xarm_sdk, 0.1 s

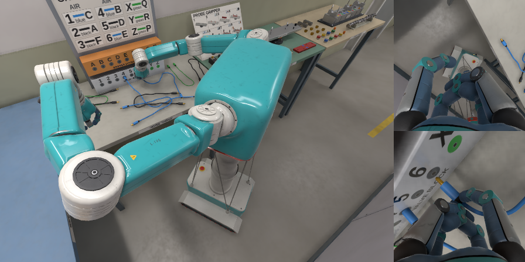R 646 -120 892, 41 -28 -87, -72 48 -50, 0, tips 0 16 97, 9 0 121, 0 -15 74, -8 0 121. L 406 398 1115, 19 -7 -98, 92 -33 20, 0, tips 0 -16 98, 15 0 123, 0 16 74, -15 0 123. Base. Camera -91 602 1597, 27 -56 -78, -89 -46 1
right.set_servo_cartesian([645.7, -120.4, 892.0, -150.1, -0.5, -124.0])
right.set_gripper_position(0)
right.move_thumb(0.0, 15.8, 97.4)
right.move_index(9.1, 0.0, 121.0)
right.move_middle(0.0, -15.2, 74.4)
right.move_ring(-8.0, 0.0, 120.9)
left.set_servo_cartesian([405.7, 397.6, 1114.6, 168.3, 0.3, 70.0])
left.set_gripper_position(0)
left.move_thumb(0.0, -15.8, 98.0)
left.move_index(15.1, 0.0, 122.8)
left.move_middle(0.0, 15.8, 74.0)
left.move_ring(-15.2, 0.0, 122.9)
base.move(0.0, 0.0, 0.0)

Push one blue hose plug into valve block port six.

right.set_servo_cartesian([651.0, -123.0, 891.5, -150.3, -0.3, -124.8])
right.move_thumb(0.0, 23.7, 85.4)
right.move_index(-2.1, 0.0, 114.7)
right.move_middle(0.0, -17.2, 78.7)
right.move_ring(4.0, 0.0, 113.8)
left.set_servo_cartesian([405.6, 397.5, 1114.7, 168.3, 0.3, 70.0])
left.move_thumb(0.0, -23.0, 84.2)
left.move_index(14.9, 0.0, 122.8)
left.move_middle(0.0, 17.4, 78.9)
left.move_ring(-14.9, 0.0, 122.7)
